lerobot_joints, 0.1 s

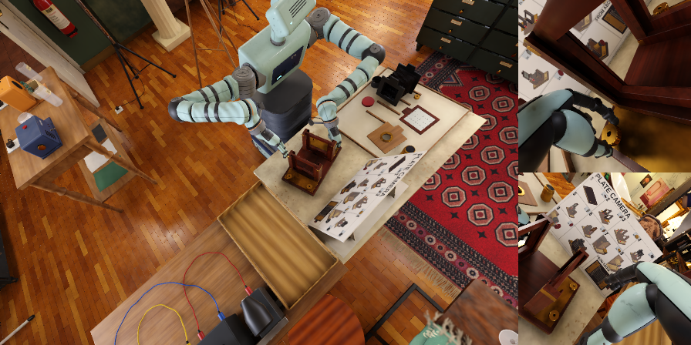R joints 111 120 -73 130 -103 75 -170, 458 -342 254, 0 0 -100, 99 17 0, 81, tips 13 -10 103, 18 89 104, 3 90 105. L joints 102 27 -83 99 74 -91 115, 537 -84 41, 0 0 -100, -97 24 0, 2, tips -1 -30 104, 26 -53 105, 6 -37 59. Torso joints 107. Base. Camera 867 -563 1037, -43 12 -89, 63 75 -20
{"right_j1.pos": 111.1, "right_j2.pos": 119.8, "right_j3.pos": -72.9, "right_j4.pos": 130.4, "right_j5.pos": -102.9, "right_j6.pos": 74.6, "right_j7.pos": -170.0, "right_grip.pos": 100, "right_thumb_x.pos": 12.6, "right_thumb_y.pos": -10.3, "right_thumb_z.pos": 103.3, "right_index_x.pos": 17.8, "right_index_y.pos": 89.0, "right_index_z.pos": 104.3, "right_middle_x.pos": 3.4, "right_middle_y.pos": 89.6, "right_middle_z.pos": 105.3, "left_j1.pos": 102.3, "left_j2.pos": 27.1, "left_j3.pos": -83.0, "left_j4.pos": 98.7, "left_j5.pos": 73.6, "left_j6.pos": -90.8, "left_j7.pos": 114.6, "left_grip.pos": 3, "left_thumb_x.pos": -0.5, "left_thumb_y.pos": -30.0, "left_thumb_z.pos": 104.4, "left_index_x.pos": 25.5, "left_index_y.pos": -53.1, "left_index_z.pos": 105.3, "left_middle_x.pos": 5.6, "left_middle_y.pos": -36.7, "left_middle_z.pos": 58.7, "t1.pos": 107.3, "forward.pos": 0.0, "left.pos": 0.0, "turn_left.pos": 0.0}

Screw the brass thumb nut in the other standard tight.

{"right_j1.pos": 111.1, "right_j2.pos": 119.8, "right_j3.pos": -72.9, "right_j4.pos": 130.4, "right_j5.pos": -102.9, "right_j6.pos": 74.6, "right_j7.pos": -170.0, "right_grip.pos": 100, "right_thumb_x.pos": 12.6, "right_thumb_y.pos": -10.3, "right_thumb_z.pos": 103.3, "right_index_x.pos": 17.8, "right_index_y.pos": 89.0, "right_index_z.pos": 104.3, "right_middle_x.pos": 3.4, "right_middle_y.pos": 89.6, "right_middle_z.pos": 105.3, "left_j1.pos": 102.3, "left_j2.pos": 27.2, "left_j3.pos": -83.0, "left_j4.pos": 98.8, "left_j5.pos": 73.5, "left_j6.pos": -90.7, "left_j7.pos": 114.6, "left_grip.pos": 10, "left_thumb_x.pos": -0.6, "left_thumb_y.pos": -25.0, "left_thumb_z.pos": 104.3, "left_index_x.pos": 25.6, "left_index_y.pos": -57.5, "left_index_z.pos": 105.3, "left_middle_x.pos": 5.6, "left_middle_y.pos": -36.7, "left_middle_z.pos": 58.5, "t1.pos": 107.3, "forward.pos": 0.1, "left.pos": 0.2, "turn_left.pos": 0.0}
